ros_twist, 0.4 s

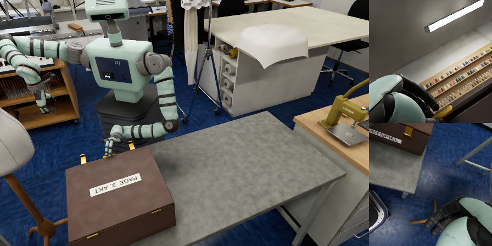R 329 -208 323, -61 -7 -79, 78 9 -62, 34, tips 12 16 104, 18 63 105, 3 63 105. L 427 117 170, 90 27 -35, -29 -24 -93, 9, tips 14 -29 105, 18 -53 104, 3 -48 106. Base. Camera 1057 682 935, -76 -24 -61, -29 96 -2

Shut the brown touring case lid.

right_twist: {linear: {x: 0.000, y: 0.000, z: 0.000}, angular: {x: 0.00, y: 0.00, z: 0.00}}
right_gripper: {position: 0.034}
right_thumb: {thumb_x: 0.000, thumb_y: 0.000, thumb_z: 0.000}
right_index: {index_x: 0.000, index_y: 0.000, index_z: 0.000}
right_middle: {middle_x: 0.000, middle_y: 0.000, middle_z: 0.000}
left_twist: {linear: {x: -0.005, y: -0.004, z: -0.006}, angular: {x: -0.01, y: 0.02, z: 0.00}}
left_gripper: {position: 0.000}
left_thumb: {thumb_x: 0.000, thumb_y: 0.000, thumb_z: 0.000}
left_index: {index_x: 0.000, index_y: 0.000, index_z: 0.000}
left_middle: {middle_x: 0.000, middle_y: 0.000, middle_z: 0.000}
cmd_vel: {linear: {x: 0.000, y: 0.000}, angular: {z: 0.000}}
